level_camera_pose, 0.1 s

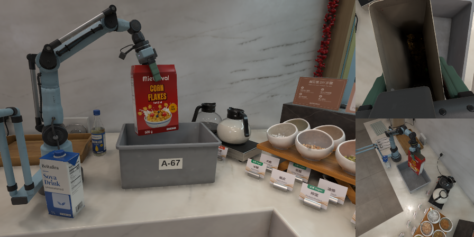R -99 56 876, 38 92 9, 41 -8 -91, 72. Camera 1362, 1 26 97, 100 -3 0
R475514469538592509541492409072

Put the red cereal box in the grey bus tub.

R475528467537593507526497403070
